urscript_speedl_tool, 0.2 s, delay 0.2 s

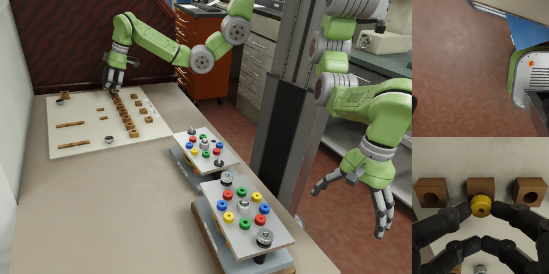R -354 466 1064, -30 94 -16, 47 0 -89, 15, tips 19 -14 146, 18 17 146, -18 6 142, -18 -5 142. L 350 447 449, 0 100 0, -64 0 77, 126, tips 18 74 147, 18 -74 147, -18 -74 147, -18 74 147. Base. Camera 520, 4 53 84, 100 -7 0

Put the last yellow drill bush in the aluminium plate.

speedl(in_tool([-0.006, 0.002, -0.019, 0.00, 0.00, 0.00]), a=5) # right
rq_move(255) # right
set_thumb([0.000, -0.006, 0.002]) # right
set_index([0.000, 0.006, 0.003]) # right
set_middle([0.000, 0.012, 0.004]) # right
set_ring([0.000, -0.009, 0.004]) # right
speedl(in_tool([0.000, 0.000, 0.000, 0.00, 0.00, 0.00]), a=5) # left
rq_move(0) # left
set_thumb([0.000, 0.000, 0.000]) # left
set_index([0.000, 0.000, 0.000]) # left
set_middle([0.000, 0.000, 0.000]) # left
set_ring([0.000, 0.000, 0.000]) # left
set_base([0.000, 0.000, 0.00])
